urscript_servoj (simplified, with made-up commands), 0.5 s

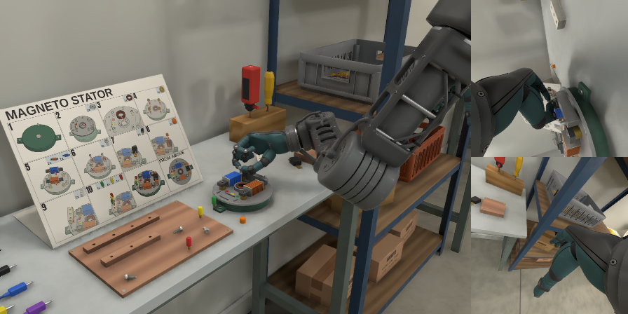R joints 77 31 -103 131 33 -91 103, 384 -29 169, 0 0 -100, 100 1 0, 96, tips 15 -12 123, 21 106 124, 4 106 125, -13 107 122. L joints 1 33 -21 95 -40 -89 26, 441 511 56, -32 84 -44, -92 -38 -6, 1, tips 18 -34 106, 19 -56 108, 7 -43 71, -10 -40 63. Torso joints 468. Base. Camera -501 780 529, 88 -25 -41, -27 -96 1
right: servoj([1.3469, 0.5440, -1.7925, 2.2782, 0.5763, -1.5897, 1.8054])
right: rq_move(0)
right: set_thumb([0.015, -0.012, 0.123])
right: set_index([0.021, 0.106, 0.124])
right: set_middle([0.004, 0.106, 0.125])
right: set_ring([-0.013, 0.107, 0.122])
left: servoj([0.0135, 0.5778, -0.3586, 1.6545, -0.7019, -1.5609, 0.4459])
left: rq_move(253)
left: set_thumb([0.018, -0.034, 0.106])
left: set_index([0.019, -0.056, 0.108])
left: set_middle([0.007, -0.043, 0.071])
left: set_ring([-0.010, -0.040, 0.063])
set_torso([0.468])
set_base([0.000, 0.000, 0.0000])

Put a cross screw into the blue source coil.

left: servoj([0.0621, 0.5559, -0.4396, 1.5585, -0.8221, -1.6058, 0.4260])
left: rq_move(254)
left: set_thumb([0.018, -0.035, 0.106])
left: set_index([0.019, -0.055, 0.107])
